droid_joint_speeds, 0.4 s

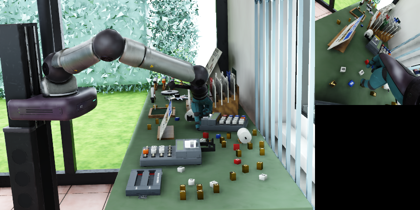R joints 34 75 65 82 -32 50 -72, 568 139 84, -1 0 -100, -4 100 0, 24, tips 15 19 125, 15 75 126, 6 43 74, -10 40 66, -22 39 59. Torso joints 720. Base. Camera 829 -1436 501, -25 95 -21, 97 25 -5

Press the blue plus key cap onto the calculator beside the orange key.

[-0.54, 0.22, -0.09, -0.62, 0.00, 0.00, 0.09, 0.75, 0.000, 0.000, 0.000, 0.000, 0.000, 0.000, 0.000, 0.000, 0.000, 0.000, 0.000, 0.000, 0.000, 0.000, 0.000, 0.000, 0.000, 0.000, 0.000]
